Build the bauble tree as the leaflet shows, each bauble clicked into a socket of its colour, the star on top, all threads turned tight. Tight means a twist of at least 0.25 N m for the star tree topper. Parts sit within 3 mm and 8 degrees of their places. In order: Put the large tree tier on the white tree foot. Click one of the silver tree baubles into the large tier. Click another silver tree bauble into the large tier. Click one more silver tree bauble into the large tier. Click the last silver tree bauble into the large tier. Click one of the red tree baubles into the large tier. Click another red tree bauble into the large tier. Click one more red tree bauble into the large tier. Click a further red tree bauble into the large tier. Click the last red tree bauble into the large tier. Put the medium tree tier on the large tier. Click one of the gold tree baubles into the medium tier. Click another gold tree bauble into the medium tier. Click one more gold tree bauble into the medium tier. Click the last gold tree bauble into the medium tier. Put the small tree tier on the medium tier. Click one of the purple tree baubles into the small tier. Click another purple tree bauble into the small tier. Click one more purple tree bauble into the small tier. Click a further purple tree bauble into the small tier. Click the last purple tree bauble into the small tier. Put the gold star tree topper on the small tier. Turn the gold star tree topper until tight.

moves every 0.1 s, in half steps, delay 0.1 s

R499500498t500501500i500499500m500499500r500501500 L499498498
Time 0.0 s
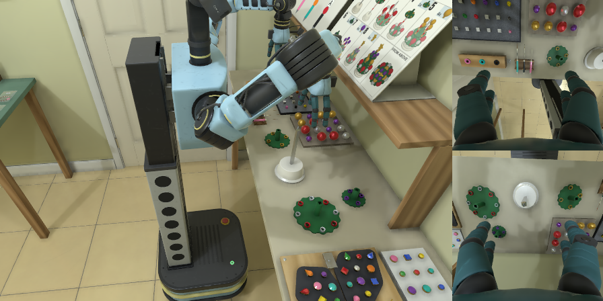C541 R570639455500600500485500599112t519434631i519566631m481566631r481434631e538564388 L551632540500600500514500401112t519566631i519434631m481434631r481566631e488590581

R498500501500492500500t500512500i500488500m500488500r500512500 L492500508
R496502505499482502500 L482504526
R495506511498464506500t500511500i500489500m500489500r500511500 L468510555
R493510519497446510500t500510499i500490499m500490499r500510499 L454514585
R493514525495430511500t500511500i500490500m500490500r500510500 L442520611
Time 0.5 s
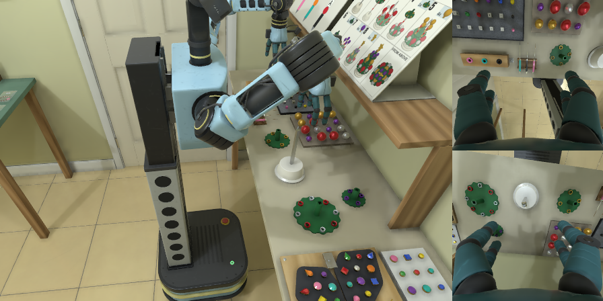C541 R570640456498600499474500597091t519447631i519554632m481554632r481446632e540565388 L549633545500600500514500401112t519566631i519434631m481434631r481566631e485593582

R492516529494420513500t500511500i500489500m500489500r500511500 L434522625
R492516527493422510500t500512500i500489500m500489500r500511500 L436522619
R494514521493432509500t500512500i500489500m500489500r500511500 L444518598
R496510515494446507500t500512500i500489500m500489500r500511500e514516523 L457514573e457546496
R496508507496460505500t500505500i500489500m500489500r500511500 L474508542e471520498
